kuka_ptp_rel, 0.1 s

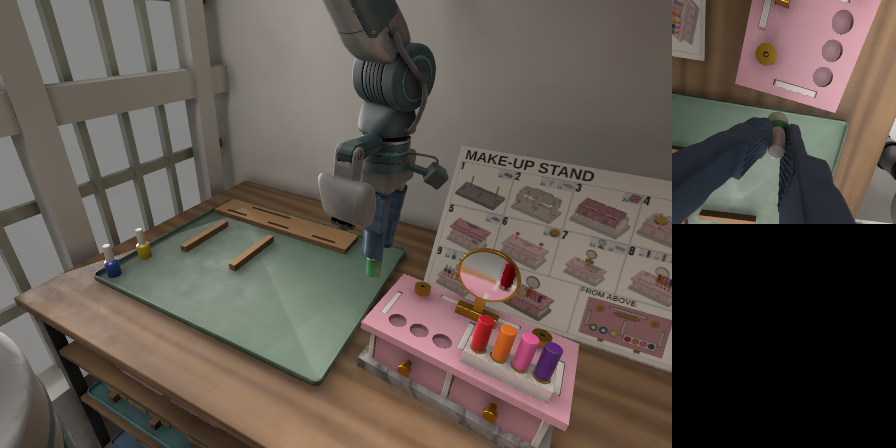R joints 20 38 101 0 41 -107, 554 -188 175, -1 0 -100, -100 5 1, 13. Torso joints 298. Base. Camera 111 -376 483, 75 44 -49, 52 -85 4

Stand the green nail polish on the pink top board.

PTP_REL {A1 2.28, A2 -0.11, A3 1.08, A4 -0.10, A5 -1.18, A6 -2.70}
GRIP(0.0)
